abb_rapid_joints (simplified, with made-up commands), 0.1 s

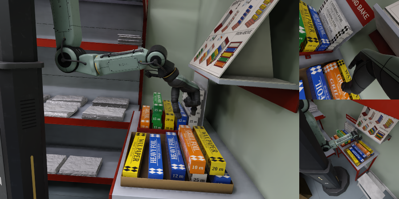R joints 64 -1 104 21 -64 -49, 361 -417 956, -1 -24 -97, 93 -36 8, 34, tips 19 19 149, 19 93 150, 8 52 89, -14 48 80. Torso joints 827. Base. Camera -382 -790 1210, 77 59 -25, 62 -78 7
MoveAbsJ [64.2,-1.0,103.8,20.6,-64.4,-49.5], v10, fine, tool0;
g_MoveTo 34.0;
Set_thumb [19.1,19.3,148.5];
Set_index [19.4,92.6,149.9];
Set_middle [8.3,52.1,89.4];
Set_ring [-13.6,48.3,79.7];
Set_torso [827.0];
Set_base [0.0,0.0,0.0];

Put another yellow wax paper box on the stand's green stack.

MoveAbsJ [63.8,3.5,96.6,11.6,-58.2,-35.3], v400, fine, tool0;
Set_thumb [19.2,19.3,148.5];
Set_index [19.5,92.7,149.8];
Set_middle [8.3,52.1,89.5];
Set_ring [-13.6,48.3,79.8];
Set_base [0.1,0.1,0.0];
